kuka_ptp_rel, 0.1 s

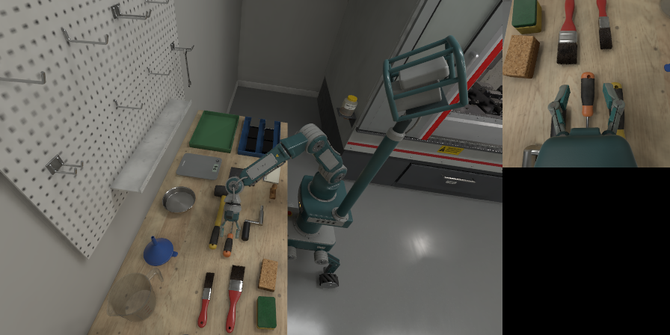R joints -32 35 86 -122 -48 -97, 494 446 995, -3 73 -68, 100 3 0, 49. Base. Camera 449 891 1857, 0 -70 -72, -99 -10 10

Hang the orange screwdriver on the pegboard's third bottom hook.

PTP_REL {A1 0.08, A2 1.14, A3 0.10, A4 1.02, A5 0.23, A6 -2.23}
GRIP(50.9)
